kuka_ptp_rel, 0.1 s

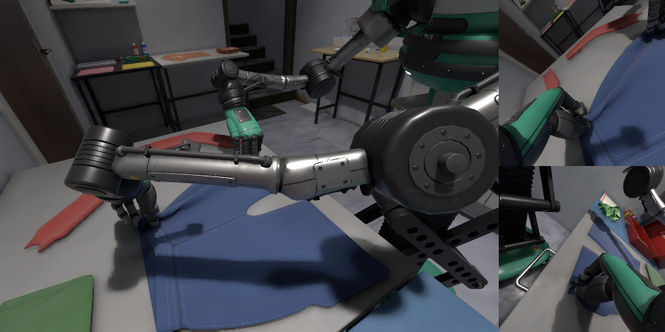R joints 44 17 -36 84 72 -99 -77, 455 -46 161, 1 0 -100, -46 89 0, 0, tips 14 37 125, 21 52 126, 4 52 125, -13 47 122, -27 49 109. L joints 61 13 -23 44 58 -74 -60, 656 155 161, 0 0 -100, -46 89 0, 1, tips 15 -35 125, 22 -51 126, 5 -51 126, -13 -48 122, -27 -49 109. Torso joints 245. Base. Camera 450 467 487, 2 -82 -57, -100 1 -5

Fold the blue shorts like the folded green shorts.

R: PTP_REL {A1 0.09, A2 0.06, A3 0.10, A4 0.29, A5 0.12, A6 -0.23, A7 0.26}
R: GRIP(0.0)
L: PTP_REL {A1 -0.18, A2 0.21, A3 0.04, A4 0.60, A5 0.01, A6 -0.27, A7 0.26}
L: GRIP(0.0)
